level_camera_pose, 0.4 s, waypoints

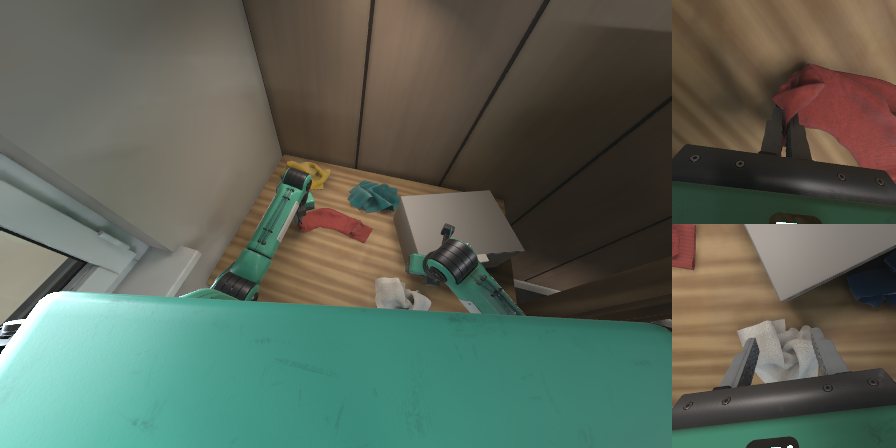R 247 630 230, 5 97 25, 98 0 -19, 60. L -148 734 477, -12 99 -5, 91 13 40, 6. Base. Head 3 58. Camera 1591, 0 85 53, 100 0 0
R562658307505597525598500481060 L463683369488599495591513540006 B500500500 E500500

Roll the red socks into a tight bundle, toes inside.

R562658308 L472682373471595488587532538000 E499500
